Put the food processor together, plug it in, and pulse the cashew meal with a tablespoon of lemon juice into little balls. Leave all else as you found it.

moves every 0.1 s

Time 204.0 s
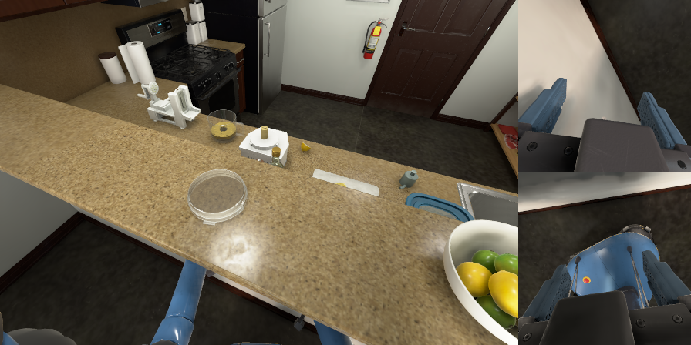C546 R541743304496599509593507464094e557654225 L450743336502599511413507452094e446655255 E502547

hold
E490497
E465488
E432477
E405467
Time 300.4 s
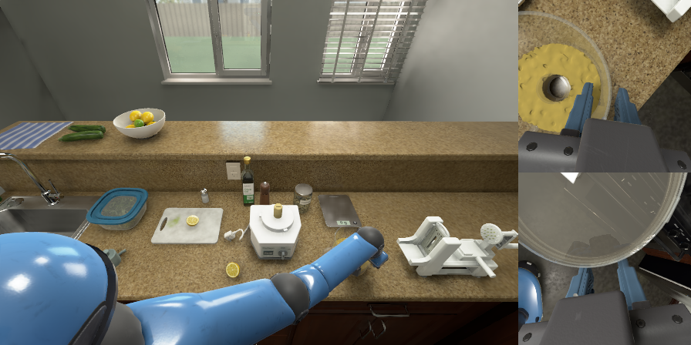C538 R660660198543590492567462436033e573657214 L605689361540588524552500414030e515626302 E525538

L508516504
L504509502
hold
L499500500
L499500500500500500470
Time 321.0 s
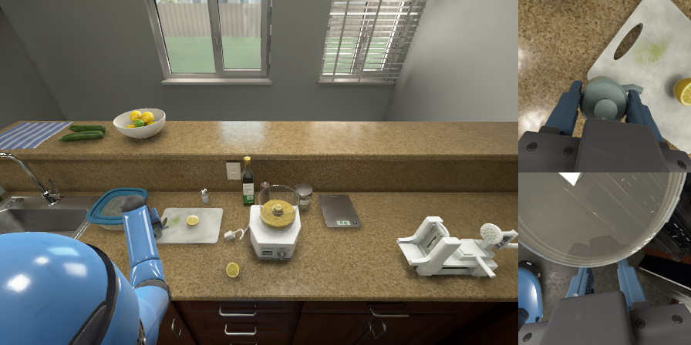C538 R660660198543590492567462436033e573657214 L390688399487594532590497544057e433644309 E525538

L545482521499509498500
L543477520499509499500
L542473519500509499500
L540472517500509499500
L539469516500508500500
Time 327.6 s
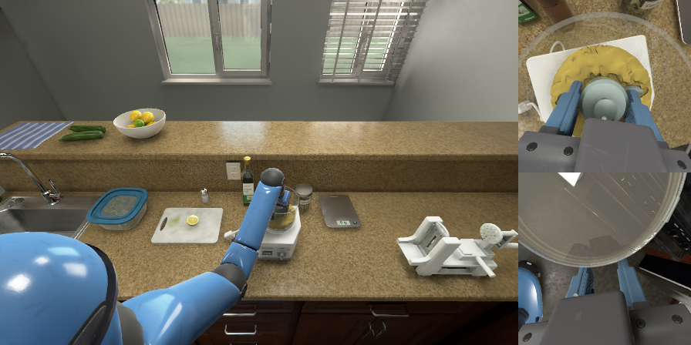C538 R660660198543590492567462436033e573657214 L520664404515593534591500459057e480639316 E525538

L500496501
L501495501
hold
hold
hold
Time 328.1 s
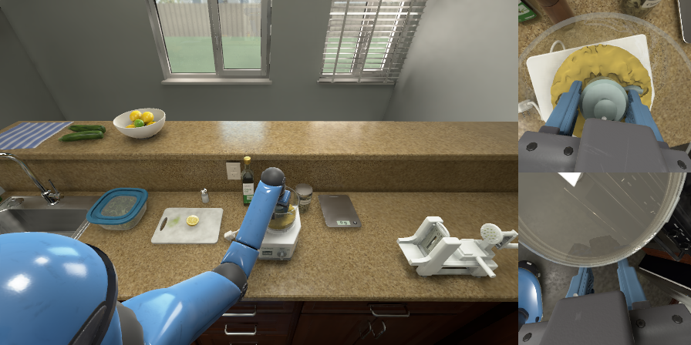C538 R660659198543590492567462436033e573657214 L520664404515593534591500459057e480638316 E525538

hold
hold
hold
hold
hold
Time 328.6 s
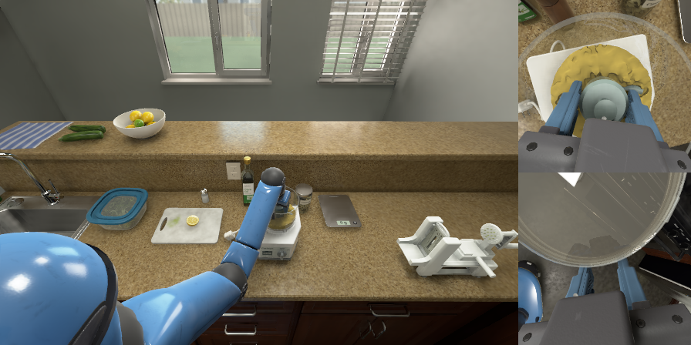C538 R660659198543590492567462436033e573657214 L520664404515593534591500459057e480638316 E525538

hold
hold
hold
hold
hold
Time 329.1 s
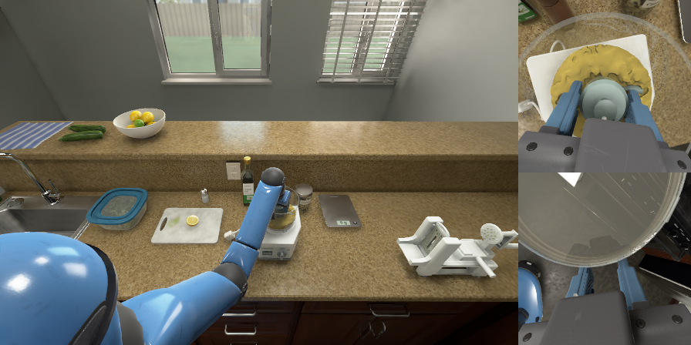C538 R660659198543590492567462436033e573657214 L520664404515593534591500459057e480638316 E525538

hold
hold
hold
hold
hold
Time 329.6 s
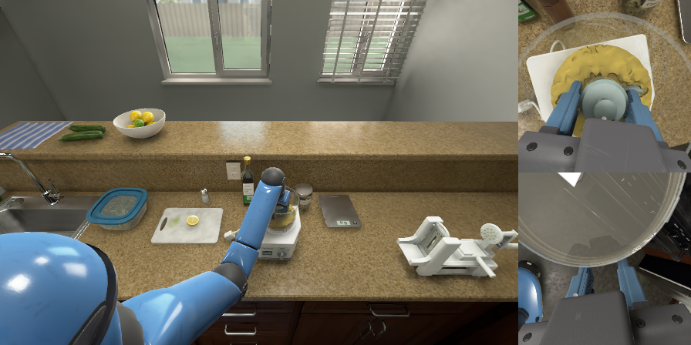C538 R660659198543590492567462436033e573657214 L520664404515593534591500459057e480638316 E525538

hold
hold
hold
hold
hold
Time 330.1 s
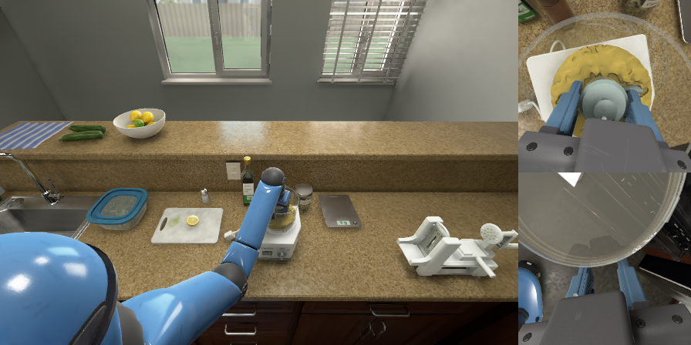C538 R660660198543590492567462436033e573657214 L520664404515593534591500459057e480638316 E525538

hold
hold
hold
hold
hold
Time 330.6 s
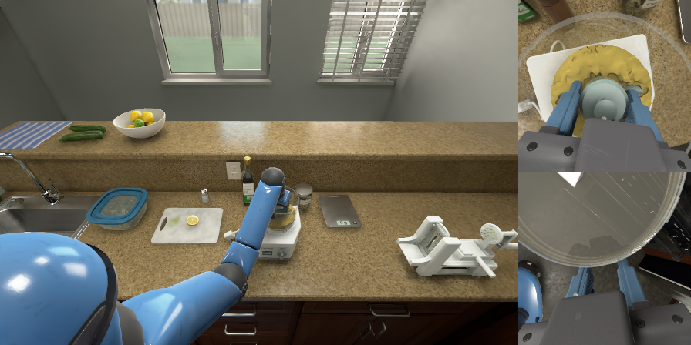C538 R660660198543590492567462436033e573657214 L520664404515593534591500459057e480638316 E525538

hold
hold
hold
hold
hold
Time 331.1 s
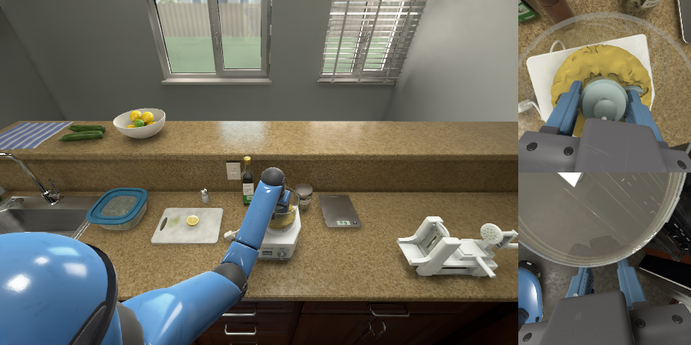C538 R660660198543590492567462436033e573657214 L520664404515593534591500459057e480638316 E525538

hold
hold
hold
hold
hold
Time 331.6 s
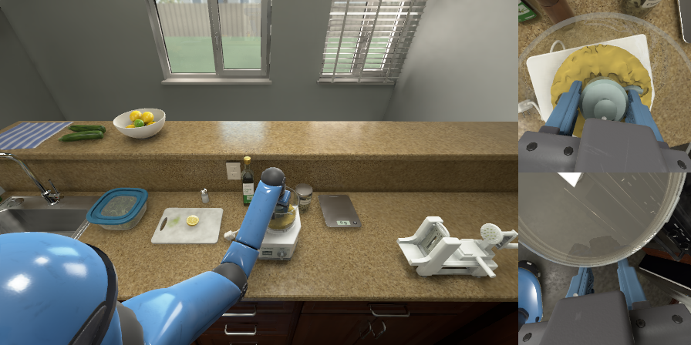C538 R660660198543590492567462436033e573657214 L520664404515593534591500459057e480638316 E525538

hold
hold
hold
hold
hold
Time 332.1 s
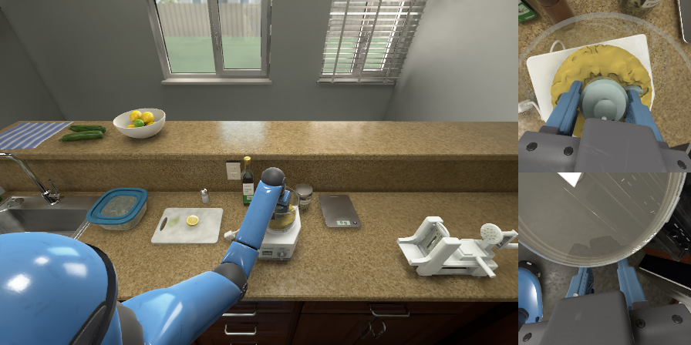C538 R660660198543590492567462436033e573657214 L520664404515593534591500459057e480638316 E525538

hold
hold
hold
hold
hold
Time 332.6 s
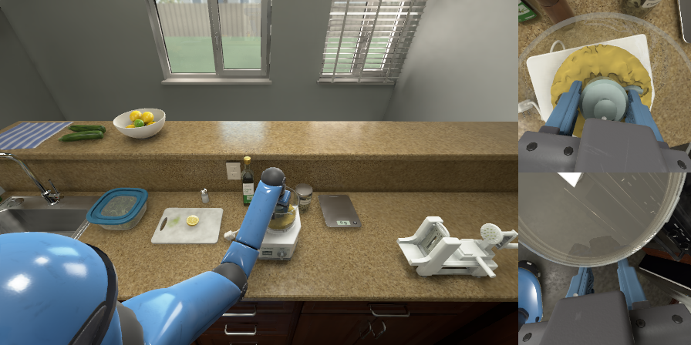C538 R660660198543590492567462436033e573657214 L520664404515593534591500459057e480638316 E525538

hold
hold
hold
hold
hold
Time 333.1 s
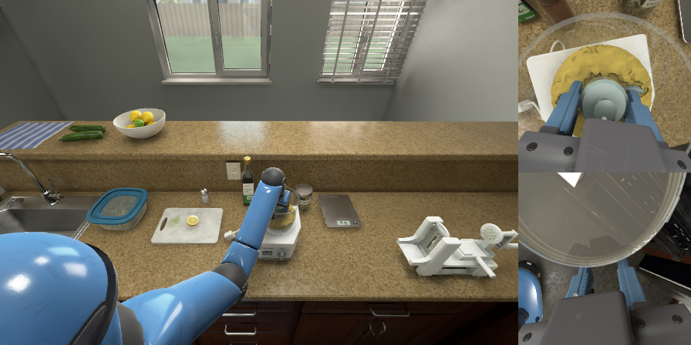C538 R660660198543590492567462436033e573657214 L520664404515593534591500459057e480638316 E525538

hold
hold
hold
hold
hold
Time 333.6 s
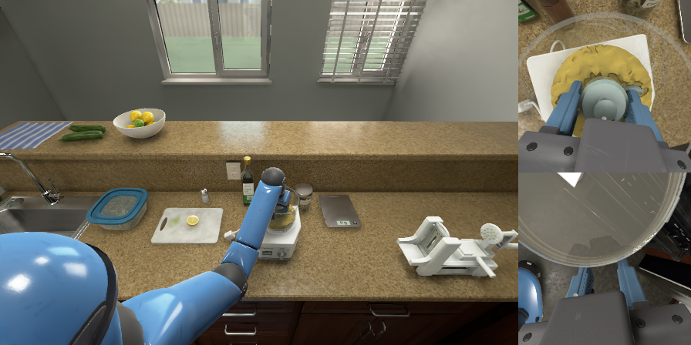C538 R660660198543590492567462436033e573657214 L520664404515593534591500459057e480638316 E525538

hold
hold
hold
hold
hold
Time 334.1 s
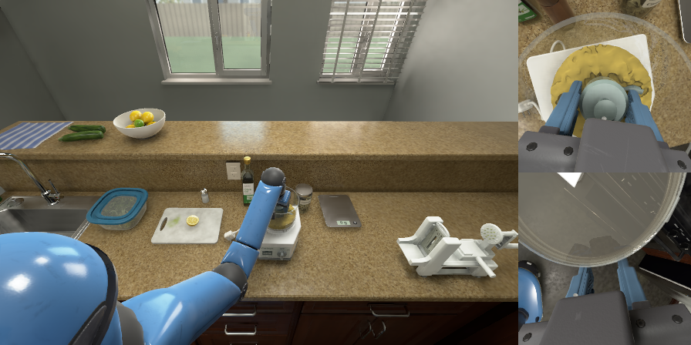C538 R660660198543590492567462436033e573657214 L520664404515593534591500459057e480638316 E525538

hold
hold
hold
hold
hold
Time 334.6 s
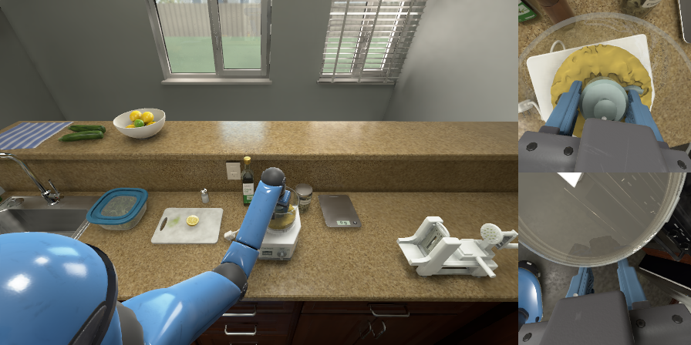C538 R660660198543590492567462436033e573657214 L520664404515593534591500459057e480638316 E525538

hold
hold
hold
hold
hold
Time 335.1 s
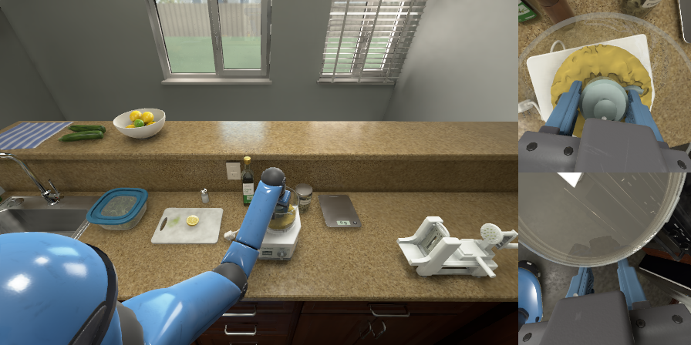C538 R660660198543590492567462436033e573657214 L520664404515593534591500459057e480638316 E525538

hold
hold
hold
hold
L500498501
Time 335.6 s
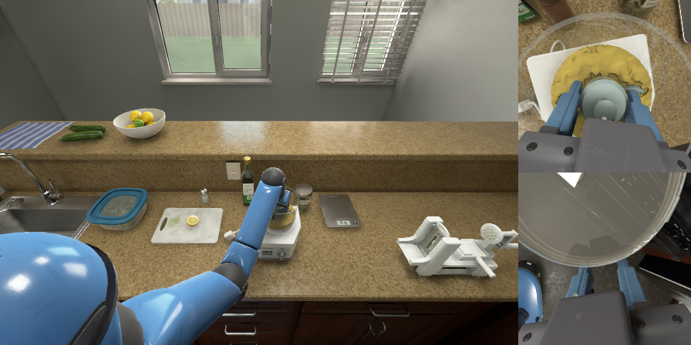C538 R660660198543590492567462436033e573657214 L520664404515593534591500459057e480638316 E525538

L499500500500500499515
L499501500
hold
hold
hold
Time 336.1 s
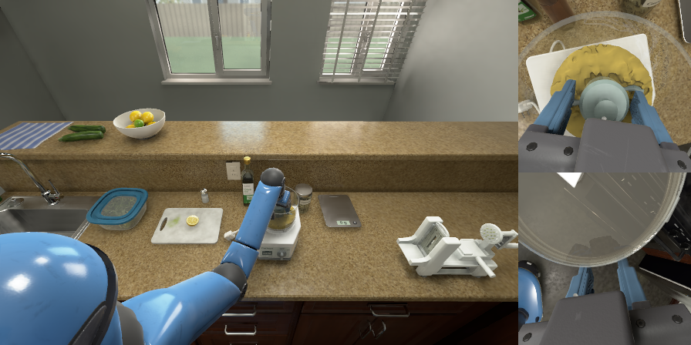C538 R660660198543590492567462436033e573657214 L520665404515593534591500459072e480638316 E525538

hold
L500499500500500500500
hold
L500497499
L498489496
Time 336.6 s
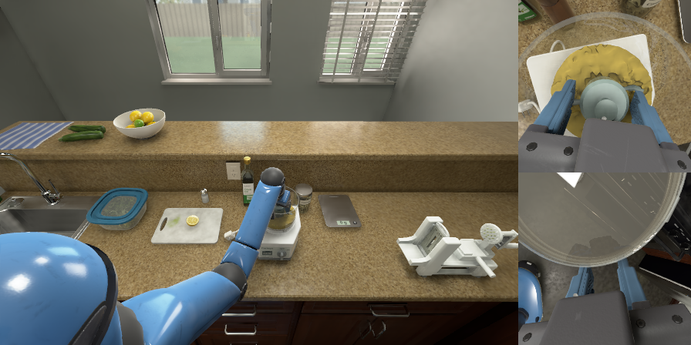C538 R660660198543590492567462436033e573657214 L520664404515593534591500459072e480638316 E525538

L496480493
L495473490
L494470489
L493469490500499500500
L488470493500498500500
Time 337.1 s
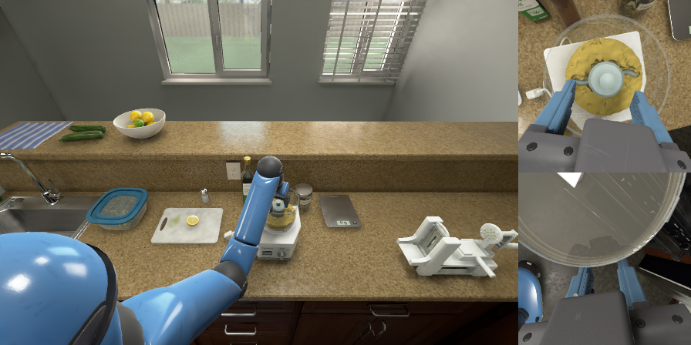C538 R660660198543590492567462436033e573657214 L517648399515593534592500460072e480638317 E525538

L477475500501496499500
L465481508502494498500
L455486514503492498500
L449489518503490498500
L448493518503489498500
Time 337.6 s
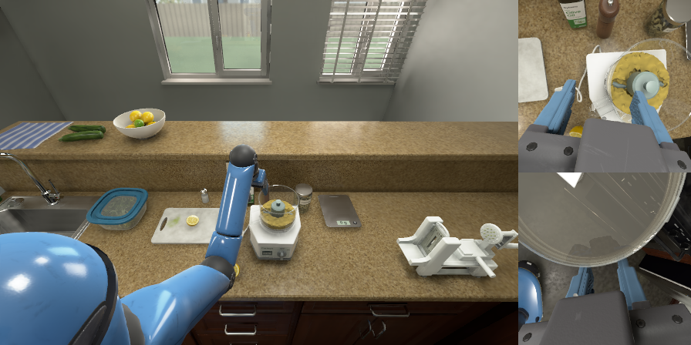C538 R660660198543590492567462436033e573657214 L494639405513590541596498474072e472637321 E525538

L448496518504489499500
L450506519503490501500
L454517520502490503500
L459528519501490504500
L463537516500492504500
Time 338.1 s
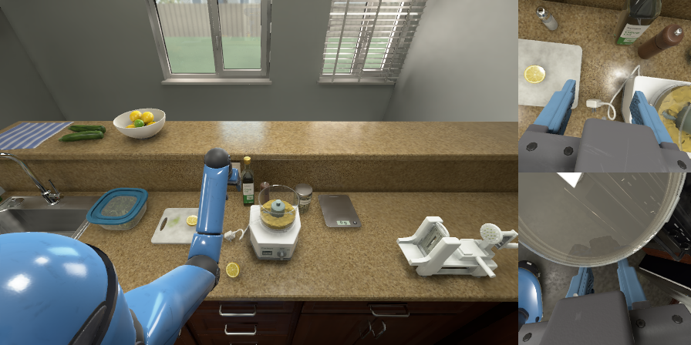C538 R660660198543590492567462436033e573657214 L469648416502589545600502493072e462638322 E525538

L464540511499493503500
L464540506500493502500
L461538500500493501500
L459536496500493500500
L458534493501492499500
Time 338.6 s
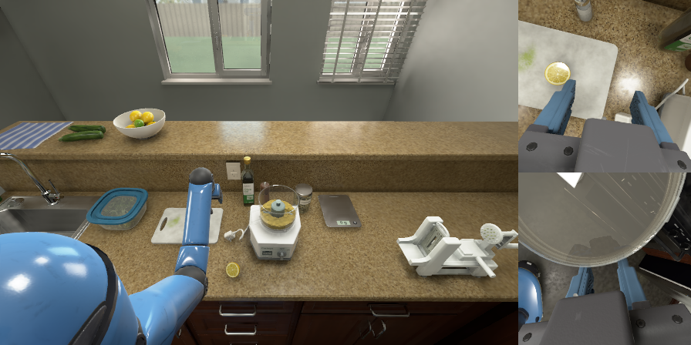C538 R660660198543590492567462436033e573657214 L447670417494590544600504506072e454642316 E525538

L457532492501492499500
L458530490501492499500
L461527488501492498500
L468521489501494498500
L476515492500496499500
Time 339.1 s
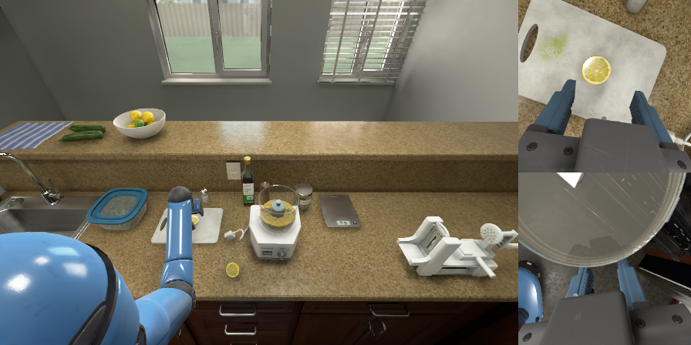C538 R660660198543590492567462436033e573657214 L426684412491589544598500520072e448647309 E525538

L487508496
L497502498500499500500
hold
hold
L499504503500495500497
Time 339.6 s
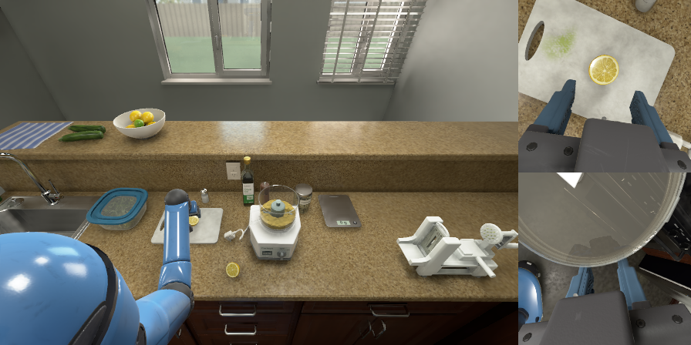C538 R660660198543590492567462436033e573657214 L424686411490589544598500522072e446647308 E525538

L499509505500489500496
L499514507500484500500
L499517509500480500500
L499518510500478500500
L500518510501479500497
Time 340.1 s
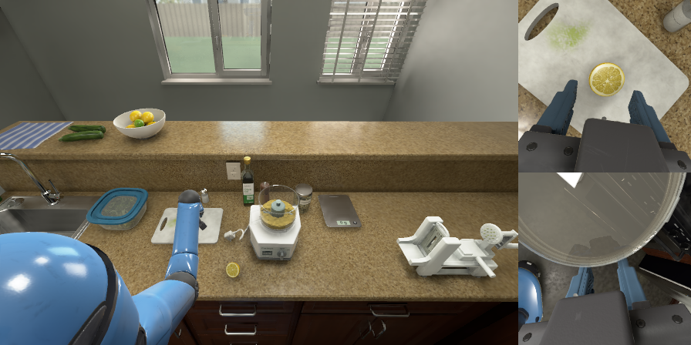C538 R660660198543590492567462436033e573657214 L424695416476589538584500555065e449644313 E525538

L498518508501484500500
L496517507500490500500
L495517507500495500500
L495517506
L494516506500500500500
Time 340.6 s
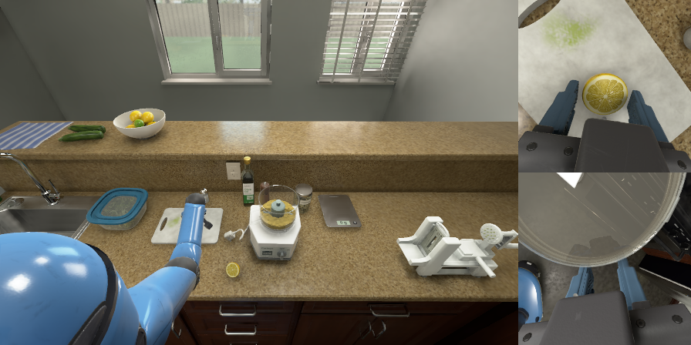C538 R660660198543590492567462436033e573657214 L422705420470589534576500566065e449639321 E525538

L495514506500500500497
L497508503500500500496
hold
hold
L500500499500500500497
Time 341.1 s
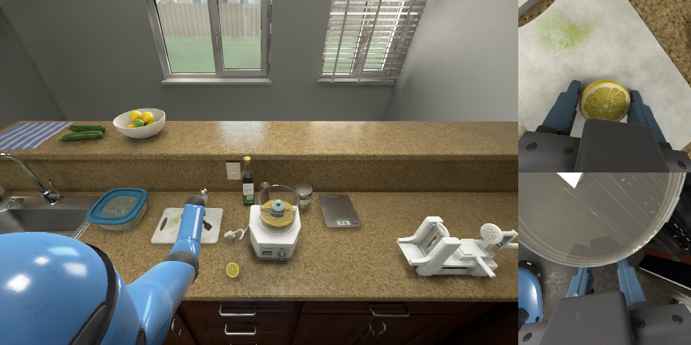C538 R660660198543590492567462436033e573657214 L421708421470589534576500566058e448636324 E525538

L500500500
L500500500500500500497
hold
L500500500500500500497
hold
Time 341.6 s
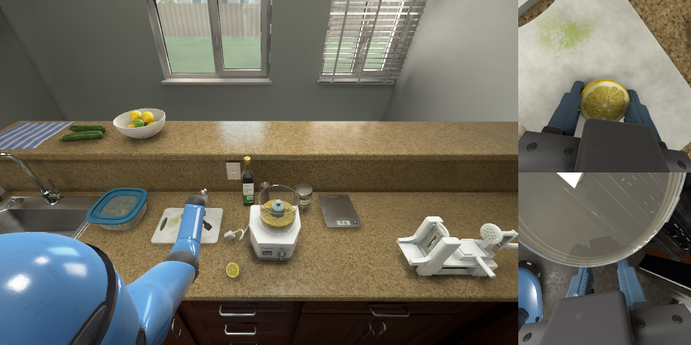C538 R660660198543590492567462436033e573657214 L421708421470589534575500566054e448636324 E525538

hold
hold
hold
hold
hold
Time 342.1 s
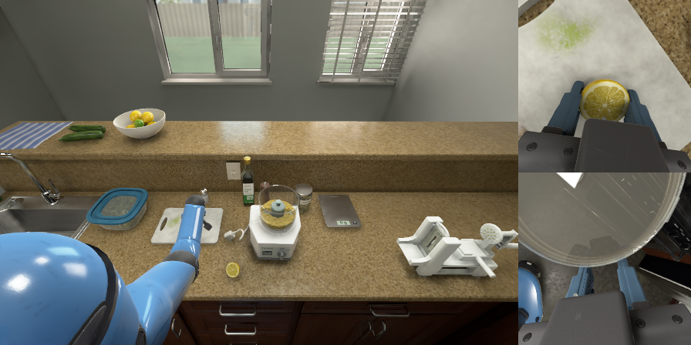C538 R660660198543590492567462436033e573657214 L421708421470589534575500566054e448636324 E525538

hold
hold
hold
hold
hold
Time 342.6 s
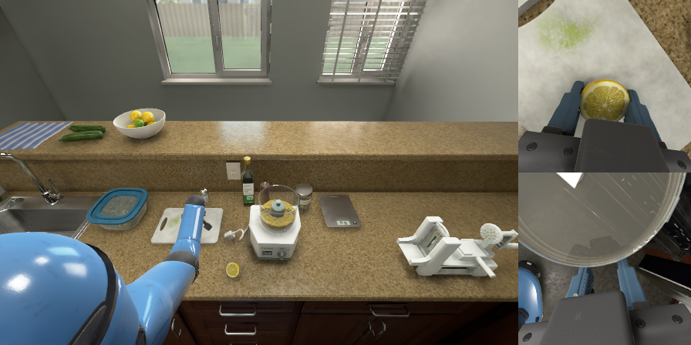C538 R660660198543590492567462436033e573657214 L421708421470589534575500566054e448636324 E525538

L499500501
hold
hold
hold
L500490500
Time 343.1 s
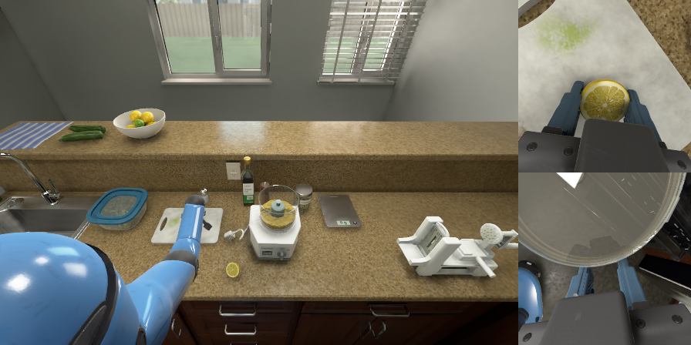C538 R660660198543590492567462436033e573657214 L421707421470589534575500566054e448636324 E525538

L500480500
L501475500
L503473500
L508470501499501500500
L513468502498502501500
